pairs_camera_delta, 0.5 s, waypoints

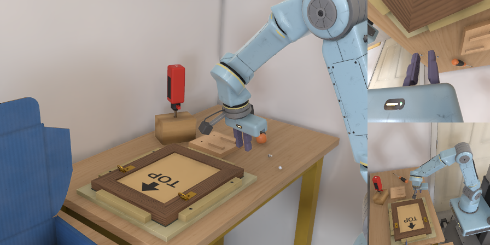R 144 51 1162, 17 85 50, -65 -29 71, 18. Camera 543, 2 -93 -37

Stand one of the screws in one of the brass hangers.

position x=+89 y=-11 z=+109 rotation rx=+7.9 ry=+13.4 rz=-6.9
